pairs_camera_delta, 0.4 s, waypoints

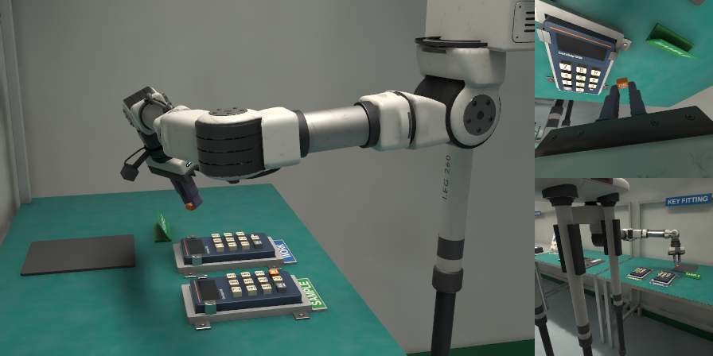R -153 42 1342, 32 76 57, -73 -19 65, 17. Base. Camera 508, 0 -96 -27

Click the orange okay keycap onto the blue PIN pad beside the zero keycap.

position x=+100 y=+20 z=-6 rotation rx=+0.1 ry=+27.9 rz=+7.2 grip=-17 | base forward=+0 left=+0 turn_left=+0.0
